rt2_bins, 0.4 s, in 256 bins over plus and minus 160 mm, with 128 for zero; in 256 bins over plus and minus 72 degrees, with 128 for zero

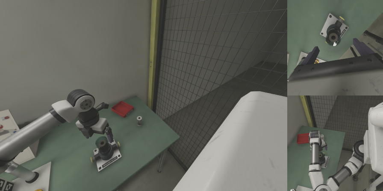R 569 -46 968, -1 0 -100, -75 -66 0, 110. Base. Camera 239 -54 1394, 64 -50 -58, -62 -79 0

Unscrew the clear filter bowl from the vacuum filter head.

0 129 128 124 127 127 125 60 128 128 128
